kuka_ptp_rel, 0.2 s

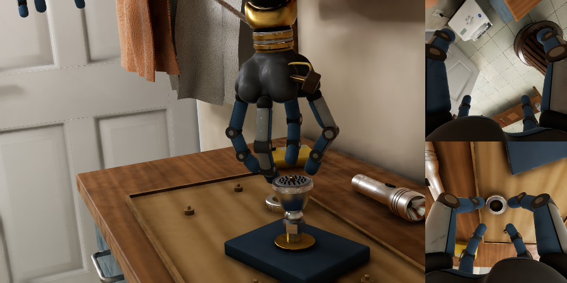R joints 22 93 -112 79 96 -67 -88, 781 -77 84, 3 0 -100, -81 59 -2, 72, tips 0 -46 179, 46 0 179, 0 46 179, -46 0 179. L joints -29 104 75 140 -107 -92 -7, 383 454 348, 7 -4 -100, 27 -96 5, 195, tips 0 110 179, 110 0 179, 0 -110 179, -110 0 179. Torso joints 389. Camera 519 -906 355, 18 95 -26, 98 -20 -7

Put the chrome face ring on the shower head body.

R: PTP_REL {A1 -1.28, A2 -1.24, A3 -0.86, A4 -2.53, A5 1.08, A6 0.09, A7 -1.51}
L: PTP_REL {A1 0.01, A2 -0.02, A3 0.06, A4 0.07, A5 0.06, A6 0.04, A7 -0.06}
